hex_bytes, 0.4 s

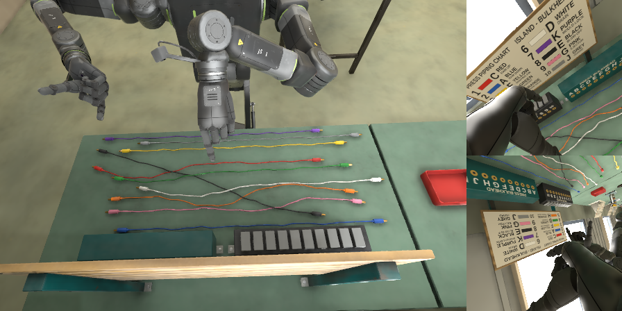R -370 395 367, 0 -36 -93, 83 52 -20, 72, tips 15 -12 123, 15 105 124, 6 43 75, -10 40 66, -21 39 60. L -65 470 326, 0 100 0, -4 0 100, 72, tips 15 12 123, 15 -105 124, 6 -44 74, -10 -40 67, -21 -39 60. Base. Camera 809, -3 87 50, 100 3 0

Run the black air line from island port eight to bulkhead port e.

C9753C669CB7F8AC6640C800800800800800800800800800800800800800800800800800800800800800404800800800800800800800800800800800800800800800800800800
